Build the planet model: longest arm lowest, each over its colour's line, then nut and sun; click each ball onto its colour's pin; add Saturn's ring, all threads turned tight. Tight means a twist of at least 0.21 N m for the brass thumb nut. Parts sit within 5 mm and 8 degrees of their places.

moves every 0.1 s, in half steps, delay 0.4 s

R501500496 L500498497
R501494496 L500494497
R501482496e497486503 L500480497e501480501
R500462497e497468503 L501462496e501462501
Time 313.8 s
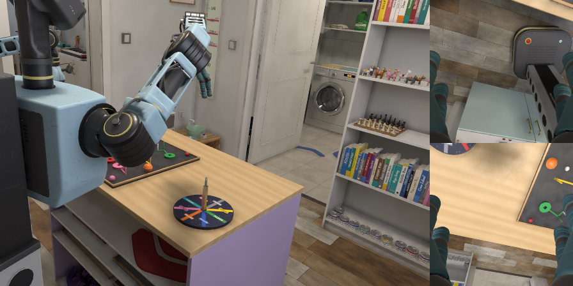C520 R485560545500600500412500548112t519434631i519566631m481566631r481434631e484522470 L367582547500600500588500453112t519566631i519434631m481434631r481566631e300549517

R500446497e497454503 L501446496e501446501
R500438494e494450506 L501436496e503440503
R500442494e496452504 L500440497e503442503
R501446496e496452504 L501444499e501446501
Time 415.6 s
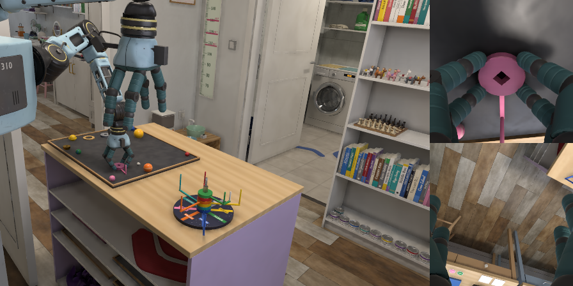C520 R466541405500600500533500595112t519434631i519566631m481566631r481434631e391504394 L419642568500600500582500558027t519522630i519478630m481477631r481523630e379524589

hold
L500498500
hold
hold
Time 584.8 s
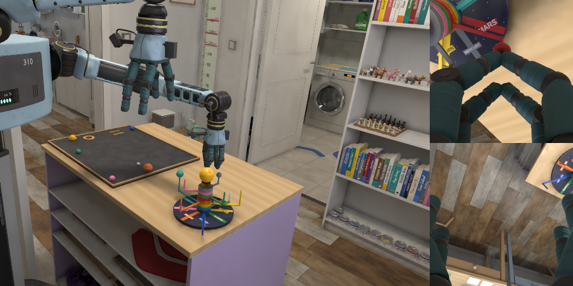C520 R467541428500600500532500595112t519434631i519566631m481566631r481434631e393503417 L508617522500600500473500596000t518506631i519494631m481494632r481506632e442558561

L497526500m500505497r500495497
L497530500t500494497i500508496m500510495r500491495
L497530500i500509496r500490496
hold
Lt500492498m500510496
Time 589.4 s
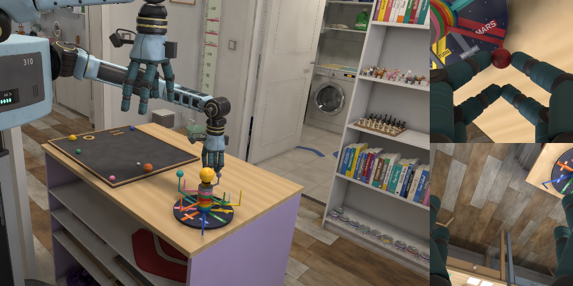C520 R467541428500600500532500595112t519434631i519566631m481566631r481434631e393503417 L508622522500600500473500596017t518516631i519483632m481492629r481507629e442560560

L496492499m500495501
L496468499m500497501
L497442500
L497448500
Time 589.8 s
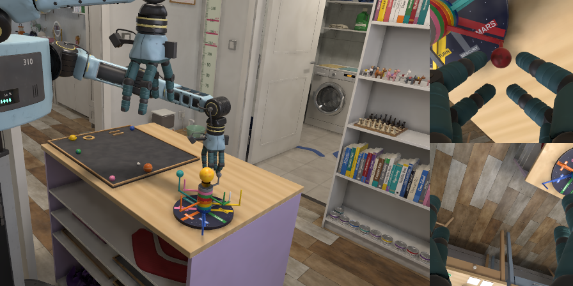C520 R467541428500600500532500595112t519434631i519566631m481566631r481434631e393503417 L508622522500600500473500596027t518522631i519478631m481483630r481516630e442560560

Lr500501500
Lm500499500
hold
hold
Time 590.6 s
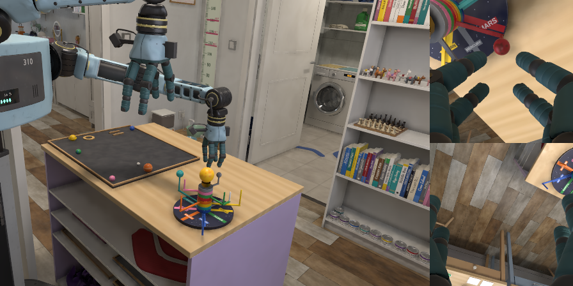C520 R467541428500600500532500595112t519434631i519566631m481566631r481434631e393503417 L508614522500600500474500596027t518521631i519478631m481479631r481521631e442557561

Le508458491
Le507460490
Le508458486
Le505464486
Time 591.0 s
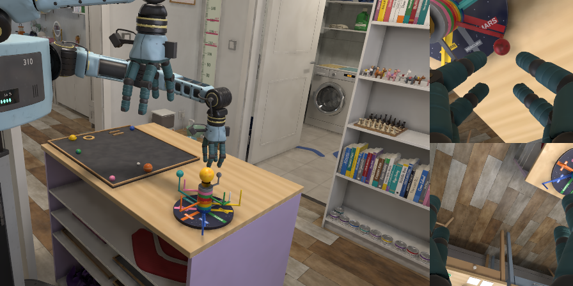C520 R467541428500600500532500595112t519434631i519566631m481566631r481434631e393503417 L508614522500600500473500596027t518521631i519478631m481479631r481521631e443551562

hold
hold
hold
hold
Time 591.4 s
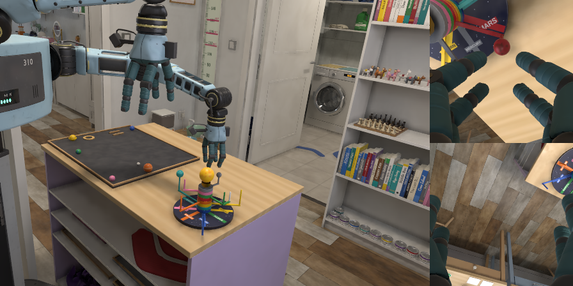C520 R467541428500600500532500595112t519434631i519566631m481566631r481434631e393503417 L508614522500600500473500596027t518521631i519478631m481479631r481521631e444543561

L482484547504494499500t500505500i500496500m500495500r500505500
L469472595506488497500
L456466628507486496500i500496500
L451468636507484496500
L448472636507484496500
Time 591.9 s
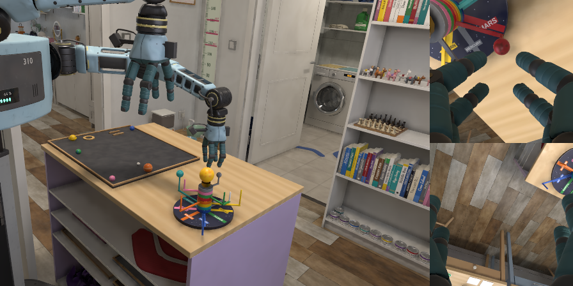C520 R467541428500600500532500595112t519434631i519566631m481566631r481434631e393503417 L508614522500600500473500596027t518521631i519478631m481479631r481521631e443541563

L449476635508484497500
L446480632508484497500
L443484632508482497500
L439488634508482494500
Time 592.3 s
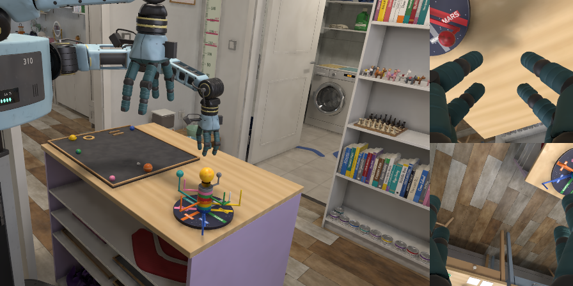C520 R467541429500600500532500595112t519434631i519566631m481566631r481434631e393503417 L501608544503600504465497593036t518526631i519474631m481474631r481525631e434538584

L436492634508482494500
L435496632508484494500
L432500629508484494500
L431504628508482494500e406534536
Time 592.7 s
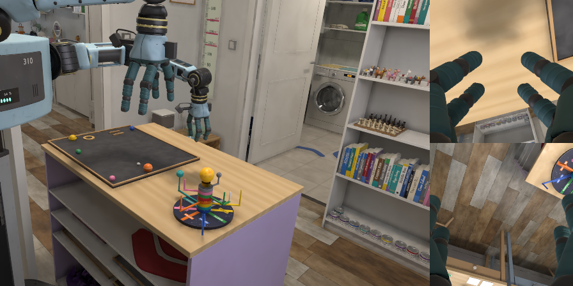C520 R467541428500600500532500595112t519434631i519566631m481566631r481434631e393503417 L491605572506599509454495588036t518526631i519474631m481474631r481526631e419539600

L429508627508482494500e408538531
L426512624508482494500
L424516624508484494500
L419518623507484493500
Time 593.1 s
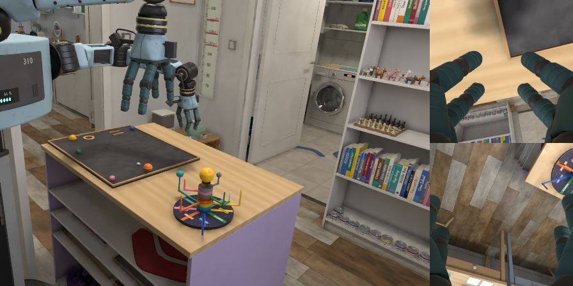C520 R467541428500600500532500595112t519434631i519566631m481566631r481434631e393503417 L481605593509599513446493584036t518526631i519474631m481474631r481526631e401544610

L418522621507482493500e412526504
L416524617507482493500e418526498
L415528616507482493500e425524494
L415532613508484491500e431518491
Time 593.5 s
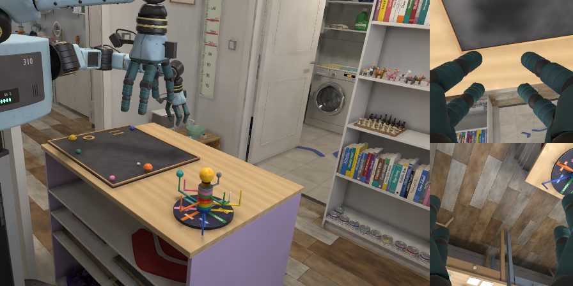C520 R467541428500600500532500595112t519434631i519566631m481566631r481434631e393504417 L468607616511598518437493577036t518526631i519474631m481474631r481526631e383551614

L412534610508484491500e436516488
L409536607507484493500e443514486
L408538606506484491500e450518485
L406542604506484491500
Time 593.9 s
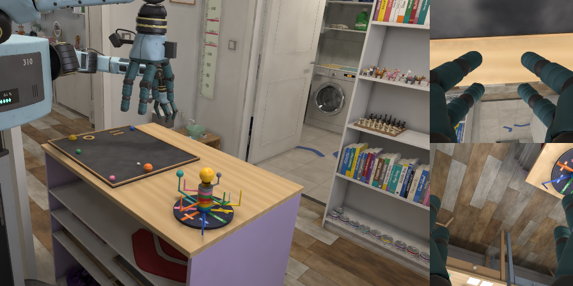C520 R467541428500600500532500595112t519434631i519566631m481566631r481434631e393504417 L452613640514596524428494569036t518526631i519474631m481474631r481526631e369555613

L406544601507484490500
L406546599507484490500
L405548597507486490500e481524487
L402550594507486490500e491530489
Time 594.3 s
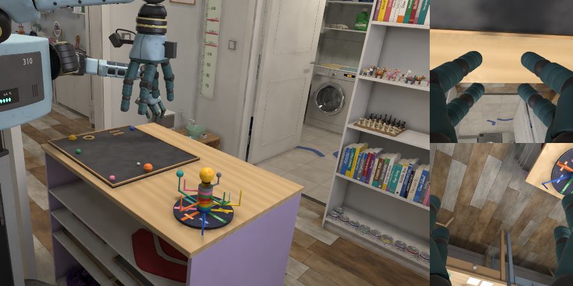C520 R467541428500600500532500595112t519434631i519566631m481566631r481434631e393504417 L436621660516595528421496561036t518526631i519474631m481474631r481526631e359558610

L406548587506486491500e501530490
L434532559506490494500
L468514527
hold
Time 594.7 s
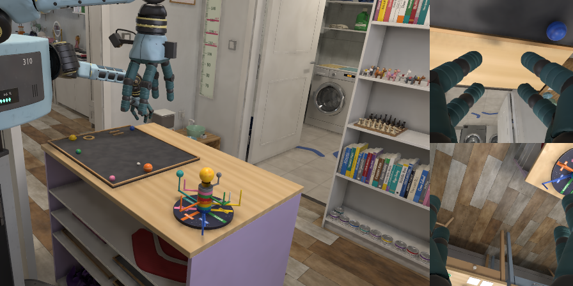C520 R467541428500600500532500595112t519434631i519566631m481566631r481434631e393504417 L421628676519593532416499554036t518526631i519474631m481474631r481526631e355562608

hold
hold
hold
hold
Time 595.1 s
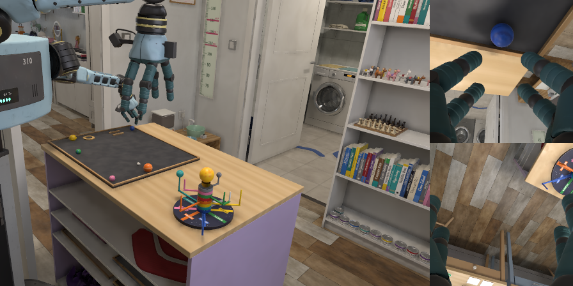C520 R467541428500600500532500595112t519434631i519566631m481566631r481434631e393504417 L411634686520591535413500550036t518526631i519474631m481474631r481526631e355564607

hold
L501498499
hold
hold
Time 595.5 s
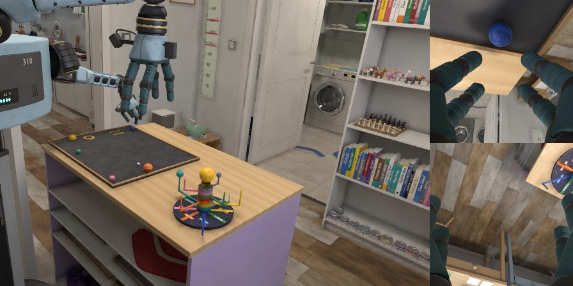C520 R467541428500600500532500595112t519434631i519566631m481566631r481434631e393504417 L411634686520591536413500550036t518526631i519474631m481474631r481526631e355564607

hold
L499522499
L497546497
L497548497
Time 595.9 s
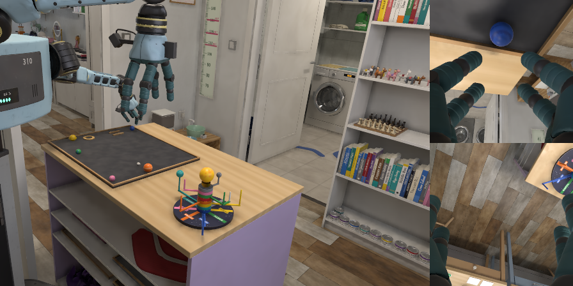C520 R467541428500600500532500595112t519434631i519566631m481566631r481434631e393504417 L411634686520591536413500550036t518526631i519474631m481474631r481526631e355564607

L497534497
L496516499
L496506499
hold
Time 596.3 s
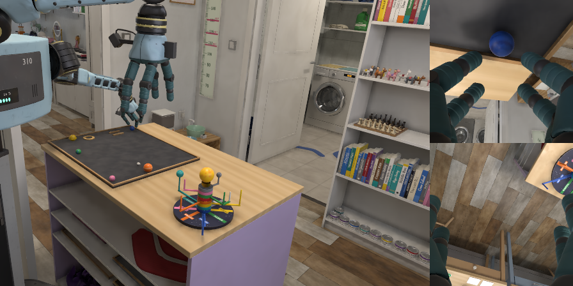C520 R467541428500600500532500595112t519434631i519566631m481566631r481434631e393504417 L411640686520591536413500550036t518526631i519474631m481474631r481526631e357567607

hold
Lt500494500i500507500m500506500r500494500
Lt500497500i500503500m500502500r500498500
L499498499t500495499i500508498m500507499r500493499
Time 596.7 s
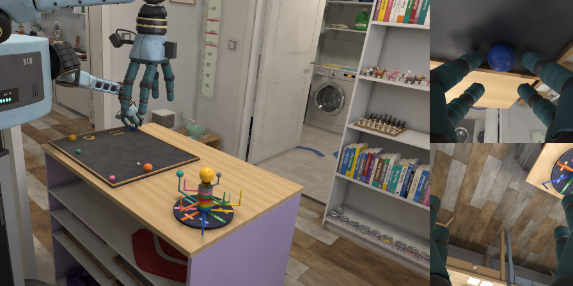C520 R467541428500600500532500595112t519434631i519566631m481566631r481434631e393504417 L411643686520591536413500550036t518526631i519474631m481474631r481526631e358568607

Lt500494500i500506500m500505500r500495500
Lt500495500
Lt500498500i500501500m500504500r500496500
Lt500501500i500499500m500504501r500496501
Lt500497499i500505498m500502499r500498499
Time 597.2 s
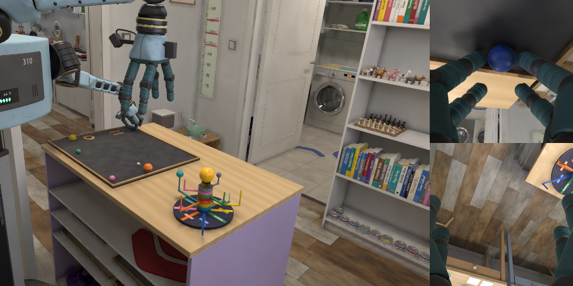C520 R467541428500600500532500595112t519434631i519566631m481566631r481434631e393504417 L411643686520591536413500550024t518521631i519481631m481480631r481520631e358568607

Lt500493498i500510497m500506498r500494498
Lt500490497i500515495m500510496r500490496
Lt500490497i500515495m500510496
Li500515495r500493497
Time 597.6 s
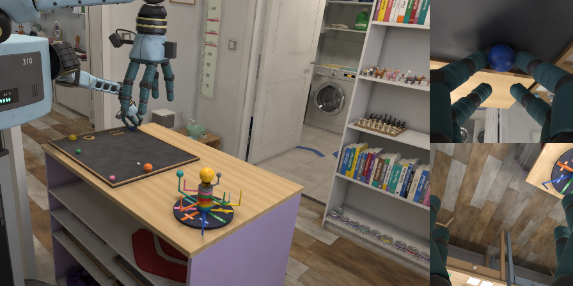C520 R467541428500600500532500595112t519434631i519566631m481566631r481434631e393504417 L411643686520591536413500550024t518520631i519480631m481483631r481516631e358568607

L499492499
L499458499r500498499
L499426499e477474503
L497434497
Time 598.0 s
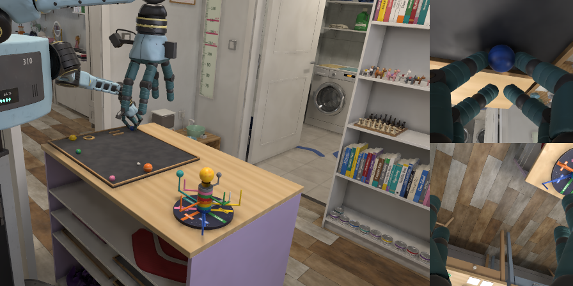C520 R467541428500600500532500595112t519434631i519566631m481566631r481434631e393504417 L411643686520591536413500550020t518518631i519482631m481492628r481508628e358568607

L497462497
hold
hold
hold
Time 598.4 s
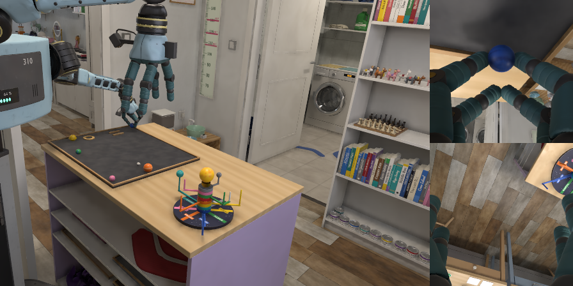C520 R467541428500600500532500595112t519434631i519566631m481566631r481434631e393504417 L411635686520591536413500550020t518518631i519482631m481493627r481507627e355564607

hold
hold
L497498500
hold
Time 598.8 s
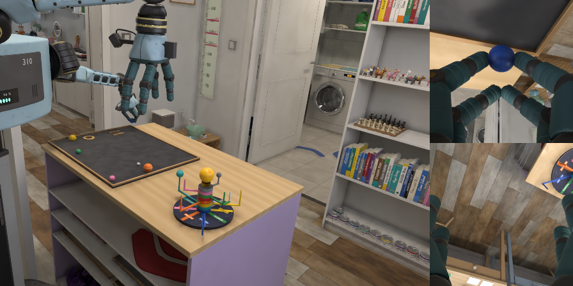C520 R467541428500600500532500595112t519434631i519566631m481566631r481434631e393504417 L411632686520591536413500550020t518518631i519482631m481493627r481507627e354564607

B502497500
B509489500
B519477500
B527466500
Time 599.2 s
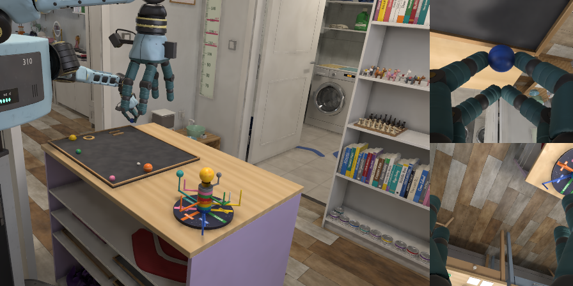C520 R467541428500600500532500595112t519434631i519566631m481566631r481434631e393504417 L411632686520591536413500550020t518518631i519482631m481493627r481507627e354564607

B532459500
B535456500
B535456501
B532460501
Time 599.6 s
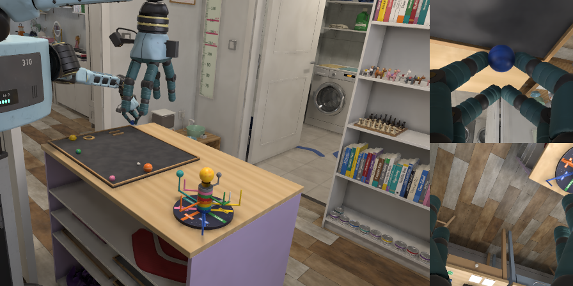C520 R470540419500600499532501595112t519434631i519566631m481566631r481434631e397504406 L414633676520591535413500550020t518518631i519482631m481493627r481507627e358563596

B525468500
B517479500
L494502503
hold
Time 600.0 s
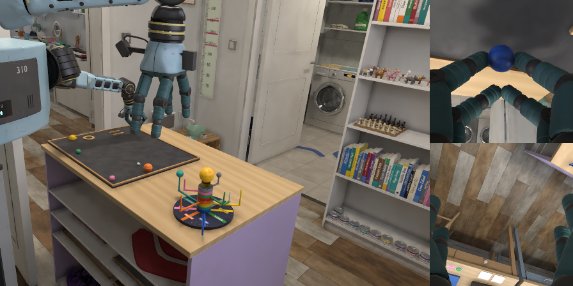C520 R479542394500600500532500595112t519434631i519566631m481566631r481434631e405504384 L423632652520591536413500550020t518518631i519482631m481493627r481507627e366564574

hold
hold
hold
hold
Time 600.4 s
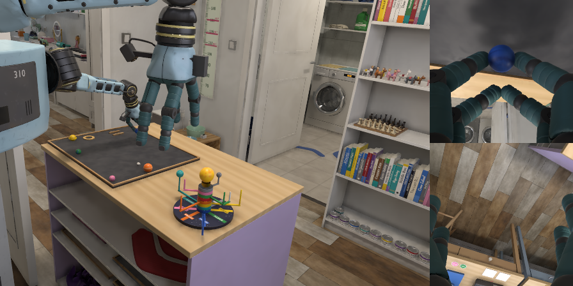C520 R481541388500600500532500595112t519434631i519566631m481566631r481434631e407503377 L425632646520591536413500549020t518518631i519482631m481493627r481507627e369564567

hold
hold
hold
hold
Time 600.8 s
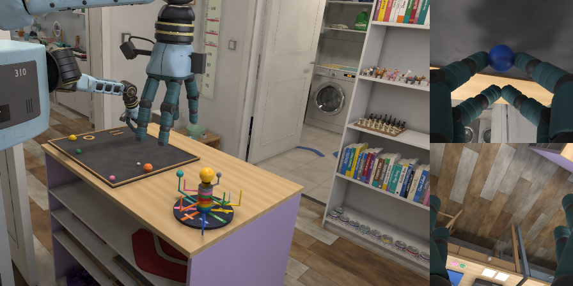C520 R482541389500600500532500595112t519434631i519566631m481566631r481434631e408504377 L425632646520591536413500550020t518518631i519482631m481493627r481507627e368564567

hold
hold
L518490450503526514500
L539484403503554528500
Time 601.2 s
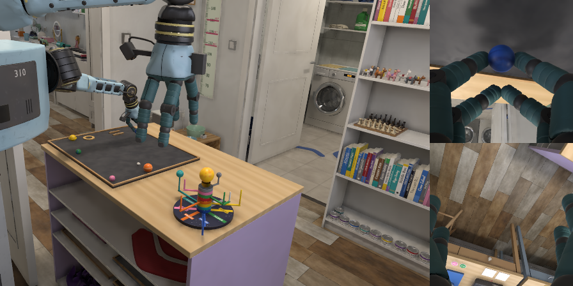C520 R481541389500600500532500595112t519434631i519566631m481566631r481434631e408504377 L425632647520591536413500550020t518518631i519482631m481493627r481507627e369564567

L551478371503572537500e475436506
L552476361500578540500e493432513
L552474358498578540500e504442513
L554470359496578538500
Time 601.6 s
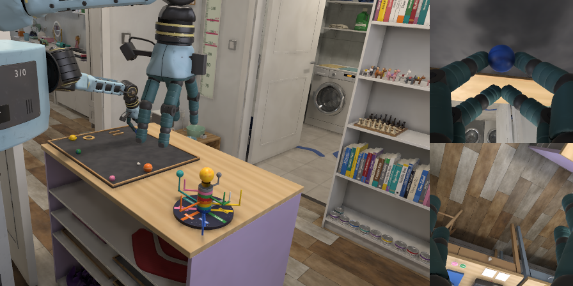C520 R481541389500600500532500595112t519434631i519566631m481566631r481434631e408504377 L429630636517593534425490565020t518518631i519482631m481493627r481507627e366561567

L554466362496578535500
L555464364495580534500
L554462362492580534500e547474518
L554462362490580533500e555484518
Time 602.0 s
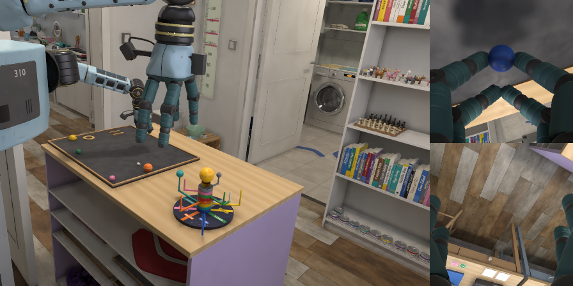C520 R481541389500600500532500595112t519434631i519566631m481566631r481434631e408504377 L438626614510595529462477590020t518518631i519482631m481493627r481507627e365550569

L552460364489580531500e567490518
L554460365488580530500e579494516
L554460362486580528500e589494515
L554460362485582527500e602502507
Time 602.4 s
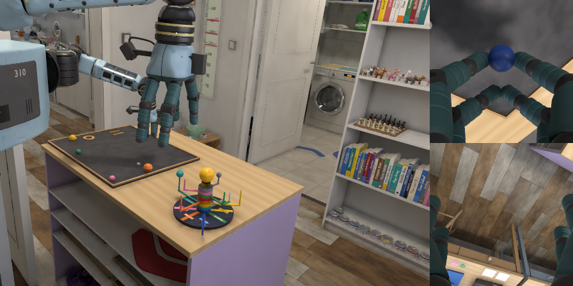C520 R481541389500600500532500595112t519434631i519566631m481566631r481434631e408504377 L449619587501598522521478595020t518518631i519482631m481493627r481507627e373545572

L554464362482582527500
L554464362480582526500
L554468362479582524500
L555470361476582521500
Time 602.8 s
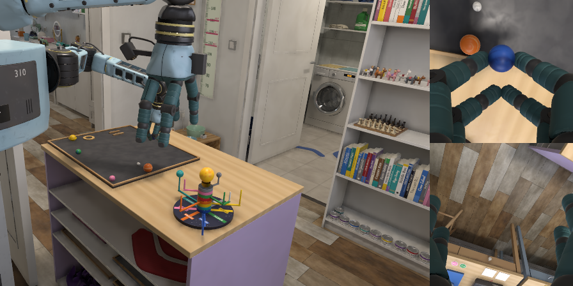C520 R481541389500600500532500595112t519434631i519566631m481566631r481434631e408504377 L457613565494598517562490578020t518518631i519482631m481493627r481507627e388543575

L555474361475582520500
L554480359473582519500
L554486359472582517500
L555492358470582516500e619498427
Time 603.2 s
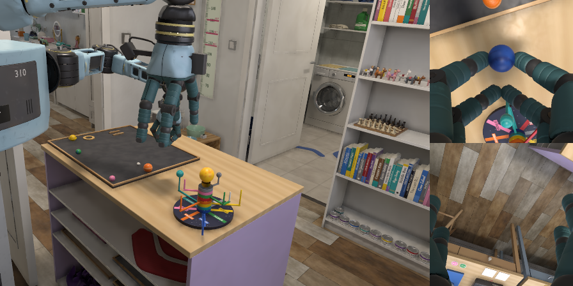C520 R482541389500600500532500595112t519434631i519566631m481566631r481434631e408504377 L467607540486598510592510537020t518518631i519482631m481493627r481507627e409543572

L555498358469582514500e612494417
L555504358466580512500e605496404
L555512361465580510500e595502394
L554522362463578509500
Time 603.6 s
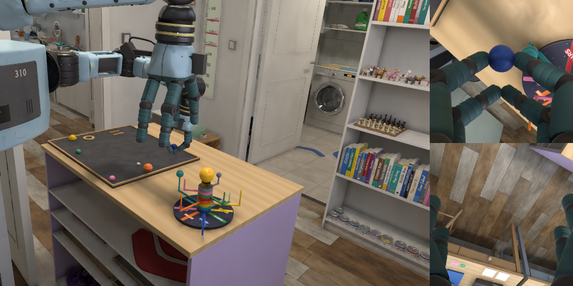C520 R482541389500600500532500595112t519434631i519566631m481566631r481434631e407504377 L477605515477597504596523485020t518518631i519482631m481493627r481507627e431543562

L554530362462578507500
L552540364460576506500
L551548365460574503500
L547552375462568502500
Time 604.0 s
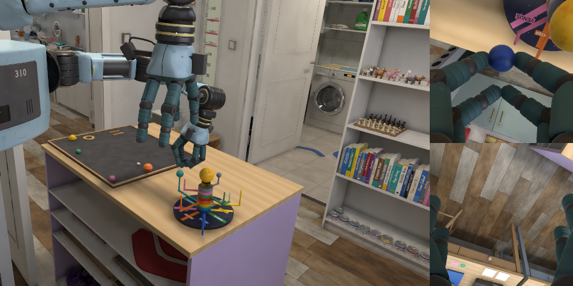C520 R482541389500600500532500595112t519434631i519566631m481566631r481434631e407503377 L488607490469595497574522436020t518518631i519482631m481493627r481507627e449544543

L530538415473546502500
L512518459
L501504490
L497500500
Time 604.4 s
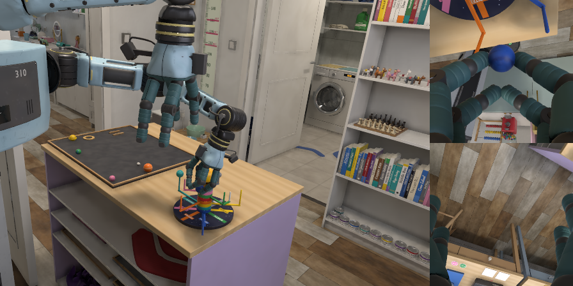C520 R482541389500600500532500595112t519434631i519566631m481566631r481434631e407503377 L498616464460591491531504405020t518518631i519482631m481493627r481507627e458550518

hold
hold
hold
hold
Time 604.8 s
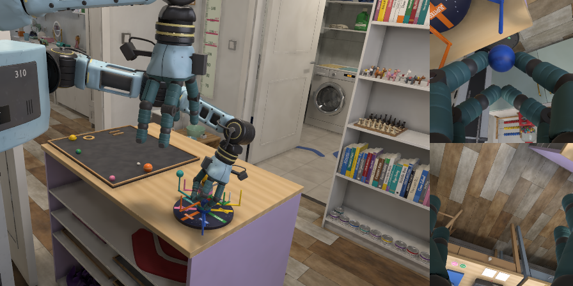C520 R481541389500600500532500595112t519434631i519566631m481566631r481434631e407503377 L499618461460591490526501404020t518518631i519482631m481493627r481507627e459553510

hold
L496498501
L494498503
hold
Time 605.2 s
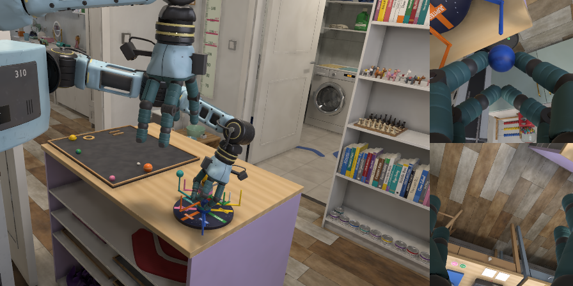C520 R482541388500600500532500595112t519434631i519566631m481566631r481434631e407503377 L499618461460591490526501404020t518518631i519482631m481493627r481507627e459553510

hold
L496498499
hold
hold
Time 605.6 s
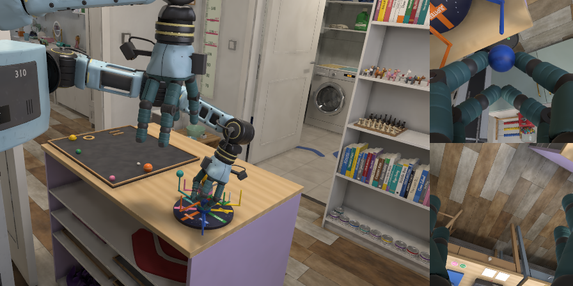C520 R482541389500600500532500595112t519434631i519566631m481566631r481434631e407503377 L499618461460591490526501404020t518518631i519482631m481493627r481507627e459553511

L497518500
L497536500
L497542500
L497534500
L497520500
L497508500
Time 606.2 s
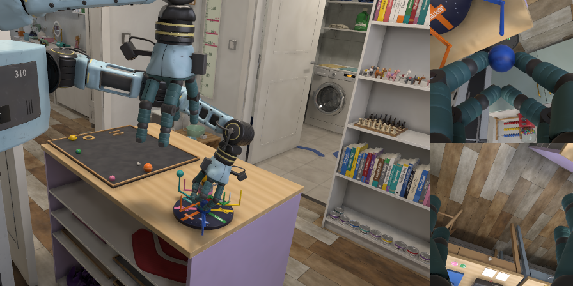C520 R481541389500600500532500595112t519434631i519566631m481566631r481434631e407503377 L499621461460591490526501404020t518518631i519482631m481493627r481507627e459554510

hold
hold
hold
Lt500493498i500511497m500501500
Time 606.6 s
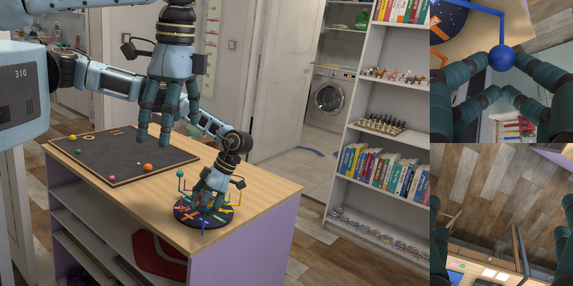C520 R482541389500600500532500595112t519434631i519566631m481566631r481434631e407503377 L499625461460591490526501404020t518518631i519482631m481493627r481507627e458556508

Lt500498499i500504499r500499500
Lt500501500i500499500m500499500r500501500
Lt500504500i500497500m500497500r500503500
Lt500504500i500496500m500496500r500504500
